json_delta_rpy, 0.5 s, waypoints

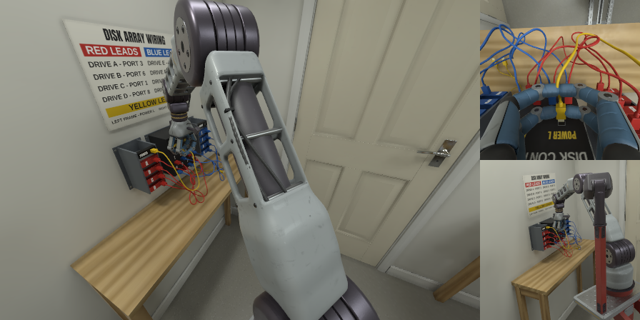R 915 -104 1067, 6 1 -100, -39 92 -1, 0, tips 19 -6 129, 18 5 129, -18 14 130, -18 -12 130. Base. Camera 276 132 1414, 65 -56 -51, -65 -76 0

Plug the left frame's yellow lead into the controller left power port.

{"arm": {"position": {"x": 8.6, "y": 4.3, "z": 0.2}, "thumb": {"thumb_x": -0.5, "thumb_y": 16.0, "thumb_z": -12.2}, "index": {"index_x": 0.0, "index_y": -24.6, "index_z": -18.6}, "middle": {"middle_x": 0.0, "middle_y": -26.1, "middle_z": -19.0}, "ring": {"ring_x": 0.0, "ring_y": 25.7, "ring_z": -18.7}}}
